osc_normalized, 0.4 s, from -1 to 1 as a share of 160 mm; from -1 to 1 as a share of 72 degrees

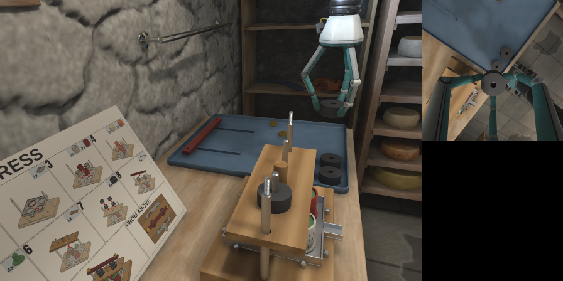R 469 -68 216, 0 -1 -100, -100 -2 0, 48, tips 0 -29 198, 27 17 199, -26 16 200. Base. Camera 531 621 453, 31 -85 -43, -95 -31 -6

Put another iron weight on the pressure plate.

[0.221, 0.524, 0.143, 0.004, 0.002, 0.031, 0.62, 0.000, 0.000, 0.000, 0.000, 0.000, 0.000, 0.000, 0.000, 0.000, 0.000, 0.000, 0.000]
